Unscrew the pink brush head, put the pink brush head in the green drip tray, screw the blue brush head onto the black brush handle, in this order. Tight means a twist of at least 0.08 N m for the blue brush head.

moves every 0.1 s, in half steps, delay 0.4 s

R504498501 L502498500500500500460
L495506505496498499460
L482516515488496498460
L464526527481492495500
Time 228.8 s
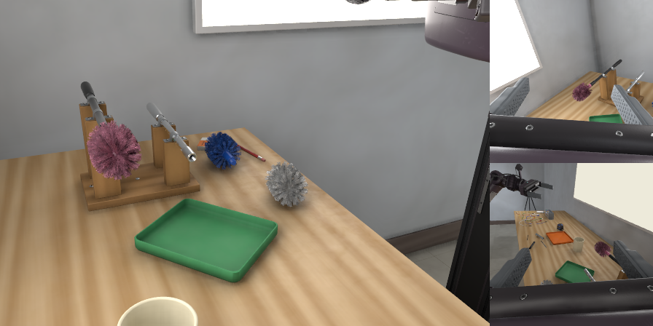C525 R506506505498507400402481501110e584518595 L536505370406507534535531589110e650551368

R502500500 L450536537475488494460
L439546544469486493460
L428552550463486492470
L423554553459486490500
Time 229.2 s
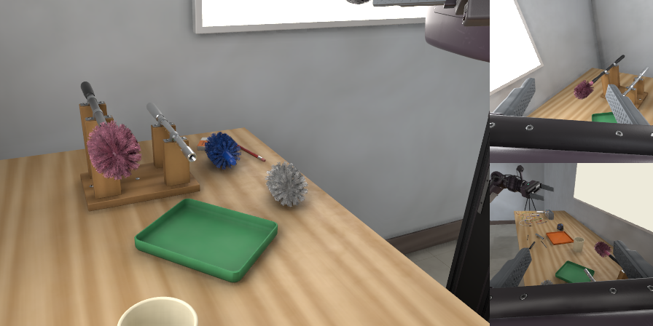C525 R506506505498507400402481501110e585518595 L532508372406510531533536587087e650551368

L427556554459486488500e429472461
L430556552462486486500e410488479
L430554550462488484500e395504501
L428554552460490484500e388516520
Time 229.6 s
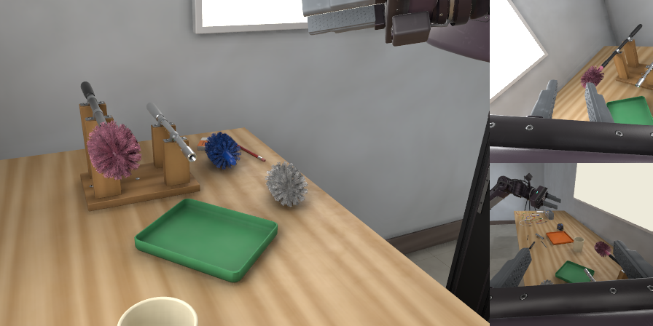C525 R506506505498507400402481501110e584518595 L519517381404520520528553580037e646547362

L425554556460492484500e388514530
L425556558461492480500e387492526
L427556558461492478500e380462519
L427556556461494478500e375448524
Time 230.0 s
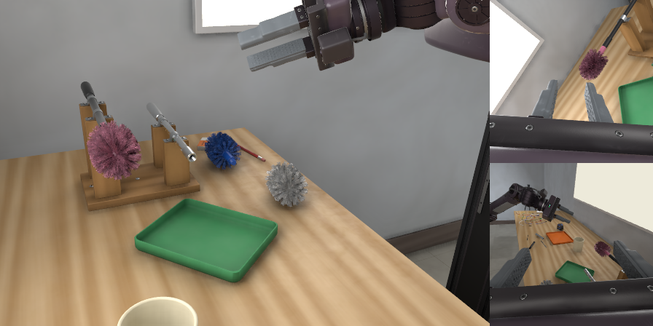C525 R506506505498507400402481501110e584518595 L500531394407536499528574561036e627544358

L427554554463494476500e374448544
L433548545469494479500e391450555
L441540528478496487500e418452547
L452532507487500492500e445458532
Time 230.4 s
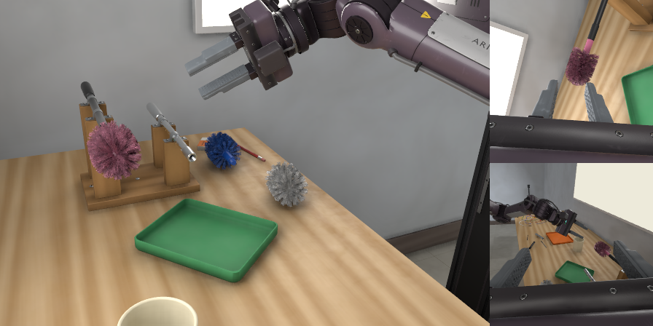C525 R506506506498507400402481501110e585518595 L483544406414547481537584539036e602542363

L466522495495500495500e463464517
L479512491e478476509
L493504493e490486502
Le496494501
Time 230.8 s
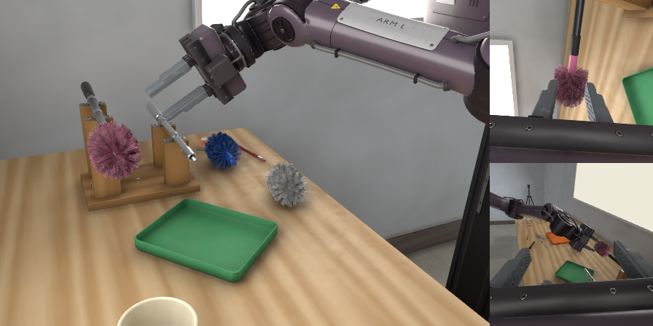C525 R506506506498507400402481501110e585518595 L468555415421552467547585522036e579531372

hold
hold
hold
hold
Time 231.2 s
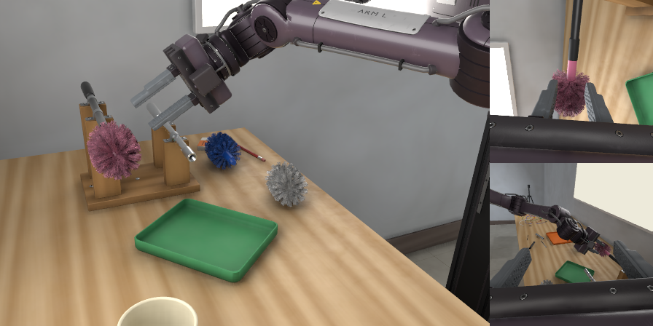C525 R506506506498507400402481500110e585519595 L464558413422553466549585521036e574526374

L504498499
hold
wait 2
L489506492
L473516488e480474509
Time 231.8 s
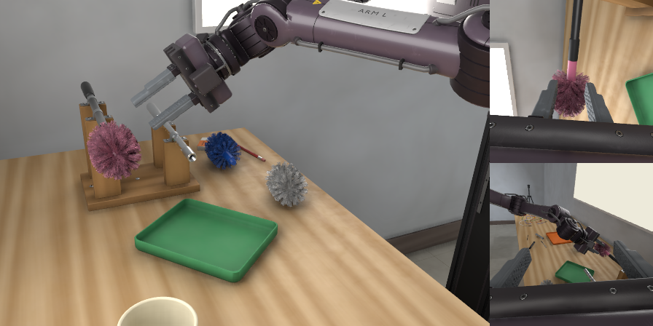C525 R506506506498507400402481501110e585518595 L464558413422553467549585521036e574526374

L463524488e472462512
L460526486e471464520
L464524485e475470521
L472520486e476470523
L478516487e481478521
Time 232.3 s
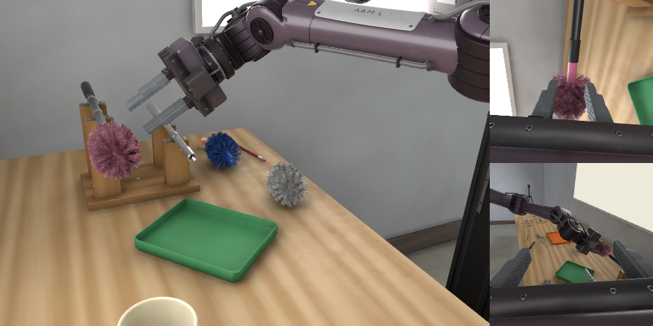C525 R506506506498507400402481501110e585518595 L461560412422553466549585521036e572523375

L481512489e483482522
L491508495
L498500498
hold
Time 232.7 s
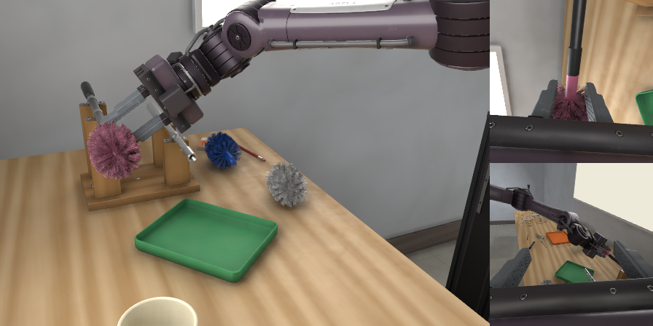C525 R506506506498507400402481501110e585518595 L452566409422553466549585521036e567516379

L504498499500500500492
hold
hold
hold
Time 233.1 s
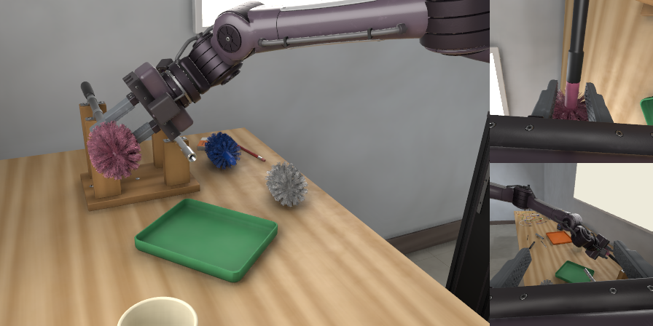C525 R506506506498507400402481501110e585519595 L449567408422553466549585521036e565513382

L502498498500500500492
hold
L504498499500500502492
hold
L502496498500500500493
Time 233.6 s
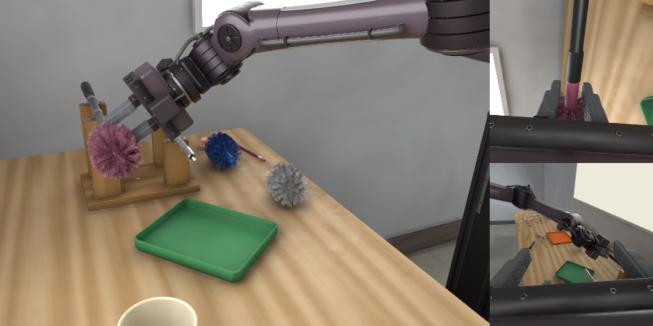C525 R506506506498507400402481501110e585519595 L449567408422553466549585521028e565513382

hold
L502496498502500498500
L502498498506500489500
L504498499509500479500
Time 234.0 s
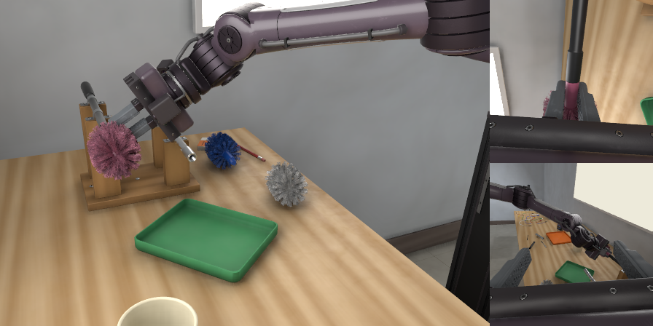C525 R506506506498507400402481501110e585519595 L449568408422553466548585521015e565513382

L504498499512500473500
L504498499512500473500
L504498499512500475500
L504498499512500475500
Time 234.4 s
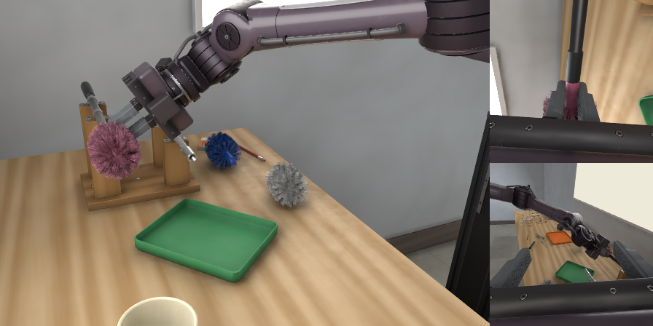C525 R506506506498507400402481501110e585519595 L449568408424556467552583522015e564513382

L504498499512500473500
L504498499510500475500
L504498499506500487500
hold
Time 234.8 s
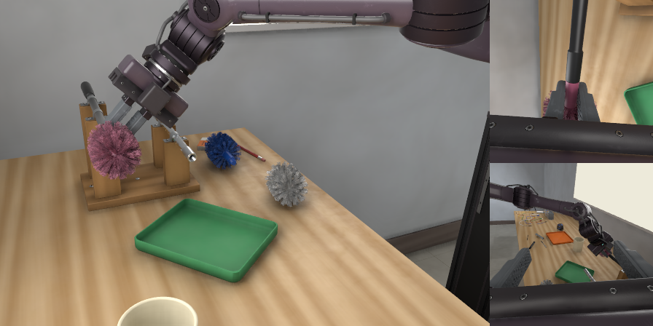C525 R506506506498507400402481501110e585519595 L450568408437573473567568529015e561512389

L502496498500500500500
hold
hold
L502496498500500502510
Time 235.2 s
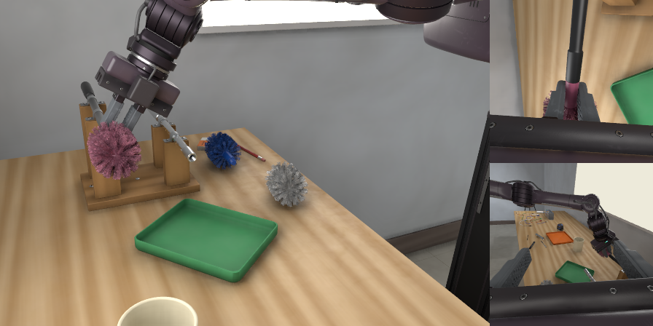C525 R506506506498507400402481501110e585519595 L450569409451585479578553534015e557507400

L502496498500500502505
hold
hold
hold
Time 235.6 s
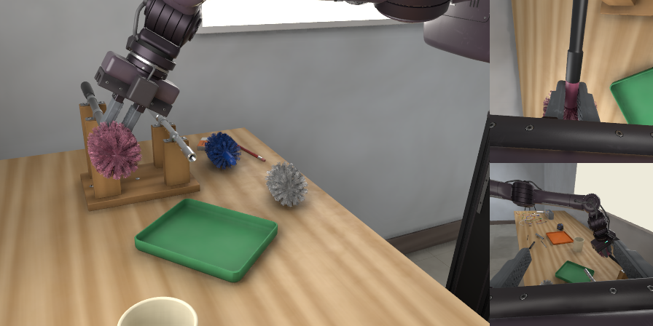C525 R506506506498507400402481501110e585519595 L450569409452585479578553534015e557506401

hold
L507500497
L510502499
L512504500
